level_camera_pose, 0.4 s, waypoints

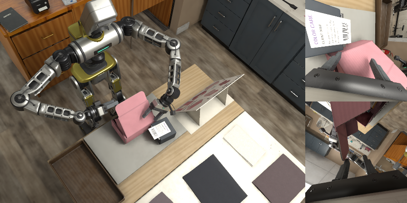R -96 1301 738, 81 16 57, -50 71 50, 40. L 112 1399 705, -55 73 -40, -75 -65 -15, 86. Base. Camera 1546, 8 86 50, 100 -9 0
R476825435581516557450571550040 L528850426445573460425435485086 B500500500

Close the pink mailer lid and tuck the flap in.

R477825434581510557453569555040
